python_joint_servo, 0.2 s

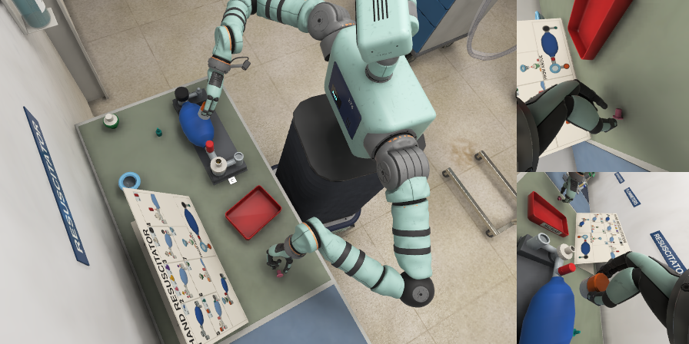R joints 45 62 -26 130 84 -68 14, 464 -132 193, 39 10 -91, 37 89 26, 29, tips 14 18 104, 20 59 105, 6 59 105. L joints 9 69 -15 135 67 -97 29, 377 355 39, 4 56 -83, -76 56 33, 13, tips 12 -21 105, 13 -57 106, 5 -37 62. Torso joints 235. Base. Camera 576 465 1156, -19 -34 -92, -95 30 8
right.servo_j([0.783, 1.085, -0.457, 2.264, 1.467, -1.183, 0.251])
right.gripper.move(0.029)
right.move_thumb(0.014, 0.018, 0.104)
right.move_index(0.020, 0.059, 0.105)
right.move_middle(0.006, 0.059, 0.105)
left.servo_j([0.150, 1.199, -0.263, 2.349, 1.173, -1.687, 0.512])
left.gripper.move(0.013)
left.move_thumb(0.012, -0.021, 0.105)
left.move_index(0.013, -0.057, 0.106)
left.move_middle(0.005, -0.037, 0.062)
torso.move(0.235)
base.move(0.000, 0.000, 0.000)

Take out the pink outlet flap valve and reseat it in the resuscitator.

right.gripper.move(0.013)
right.move_thumb(0.015, 0.035, 0.100)
right.move_index(0.019, 0.049, 0.104)
right.move_middle(0.006, 0.052, 0.103)
left.servo_j([0.160, 1.092, -0.351, 2.406, 0.941, -1.897, 0.783])
left.move_index(0.012, -0.057, 0.106)
